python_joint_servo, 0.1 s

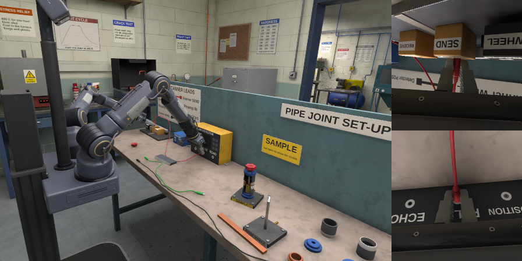R joints -11 52 -8 85 -46 20 43, 651 -144 893, 50 1 -87, 0 100 1, 10. L joints 56 58 34 62 28 39 78, 658 460 921, 76 -44 -48, 51 86 1, 10. Torso joints 539. Base. Camera -169 -1135 1401, 59 76 -28, 79 -61 3
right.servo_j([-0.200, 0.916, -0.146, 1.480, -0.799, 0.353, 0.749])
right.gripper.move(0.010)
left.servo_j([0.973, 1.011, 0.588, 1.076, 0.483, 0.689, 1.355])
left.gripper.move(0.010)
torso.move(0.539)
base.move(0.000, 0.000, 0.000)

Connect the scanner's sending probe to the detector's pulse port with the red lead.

right.servo_j([-0.203, 0.913, -0.151, 1.487, -0.801, 0.350, 0.753])
right.gripper.move(0.034)
left.servo_j([0.977, 1.010, 0.594, 1.079, 0.485, 0.686, 1.346])
left.gripper.move(0.034)
